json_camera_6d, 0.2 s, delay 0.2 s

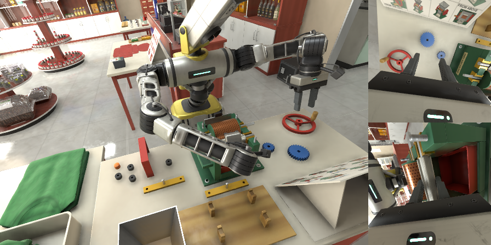R 176 74 679, 10 -14 99, 23 97 11, 31. L 453 -64 678, 16 87 46, -96 24 -13, 50. Base. Camera 661, -11 -77 -63
{"right": {"position": [0.176, 0.074, 0.679], "rotation": [0.968, -0.215, -0.132, 0.230, 0.967, 0.111], "gripper": 0.031}, "left": {"position": [0.453, -0.064, 0.678], "rotation": [0.221, 0.424, -0.878, -0.963, 0.240, -0.126], "gripper": 0.050}, "base": [0.000, 0.000, 0.000]}

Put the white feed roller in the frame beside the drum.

{"right": {"position": [0.176, 0.075, 0.674], "rotation": [0.968, -0.215, -0.132, 0.230, 0.967, 0.111], "gripper": 0.044}, "left": {"position": [0.453, -0.064, 0.678], "rotation": [0.221, 0.424, -0.878, -0.963, 0.240, -0.127], "gripper": 0.050}, "base": [0.000, 0.000, 0.000]}
